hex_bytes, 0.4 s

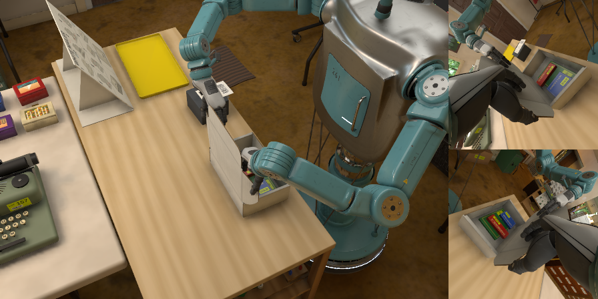R -44 952 925, -14 98 -10, 56 -1 -83, 63, tips 14 7 124, 21 85 125, 5 85 125. L 59 952 711, -17 98 -4, 32 2 -95, 63, tips 13 -7 125, 21 -85 125, 5 -84 125. Base. Camera 1899, 0 76 65, 100 1 0

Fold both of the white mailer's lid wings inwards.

87A8898047A37ACB9F5C480D8057FE80080080080080080087C77C8078727A84955C380F7F77F8800800800800800800800800800
